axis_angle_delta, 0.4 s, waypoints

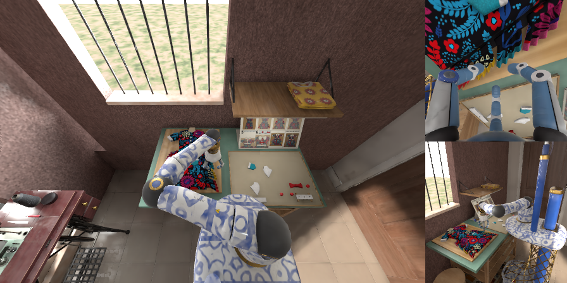R 434 149 78, -3 -1 -100, 60 -80 -1, 50, tips 0 -33 147, 28 16 147, -29 16 147. Base. Head 0 52. Camera 15 152 831, 62 0 -78, 0 -100 0

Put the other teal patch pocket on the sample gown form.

position: 1.5 -15.1 -1.9; rotation: 0.05 -0.05 1.00 19.7; gripper: 5.4; thumb: 0.0 -0.2 0.0; index: 0.2 0.1 -0.1; middle: -0.1 0.1 0.0
base: 0.0 0.0 0.0
head: 0.1 0.0
